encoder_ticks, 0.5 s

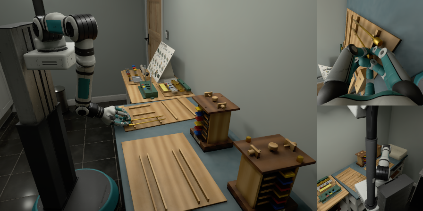R joints 44 79 124 124 72 14, 435 -85 32, 82 31 -48, -57 41 -71, 14, tips 0 -15 145, 12 -5 149, -10 -13 117, -8 10 149, -15 -5 145. Torso joints 927. Base. Camera 635 -1156 647, -2 90 -44, 100 2 -1
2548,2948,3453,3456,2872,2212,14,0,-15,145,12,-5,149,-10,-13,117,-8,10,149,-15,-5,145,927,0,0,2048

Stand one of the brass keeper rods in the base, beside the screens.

2450,2702,3560,3501,2617,2327,0,0,-12,144,-5,3,138,-10,-14,117,6,-5,137,-14,-5,145,927,0,0,2048
